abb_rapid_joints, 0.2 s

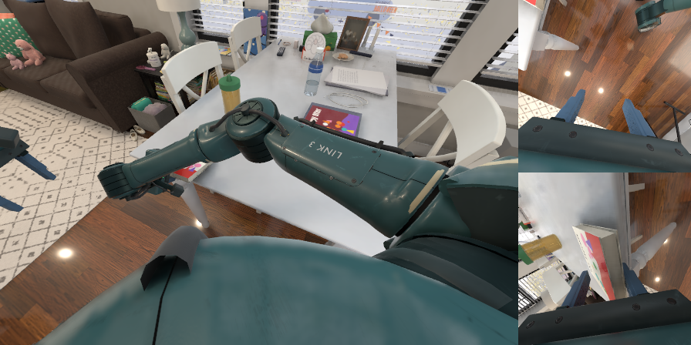R joints 82 -20 -114 58 -132 88 -143, 546 88 37, 67 -36 -65, -48 45 -75, 55. L joints 95 64 -89 98 -87 95 -84, 462 349 156, -1 0 -100, -88 47 0, 68. Torso joints 291. Camera 101 -26 473, 59 -21 -78, -34 -94 0
T_ROB_R: MoveAbsJ [82.4,-19.8,-113.6,58.4,-132.0,88.4,-143.3], vmax, fine, tool0;
T_ROB_R: g_MoveTo 54.6;
T_ROB_L: MoveAbsJ [94.6,64.0,-89.2,97.6,-87.0,94.9,-84.0], vmax, fine, tool0;
T_ROB_L: g_MoveTo 67.9;
Set_torso [291.1];

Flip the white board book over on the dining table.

T_ROB_R: MoveAbsJ [85.0,-18.5,-112.2,60.7,-130.7,89.5,-144.2], vmax, fine, tool0;
T_ROB_R: g_MoveTo 39.9;
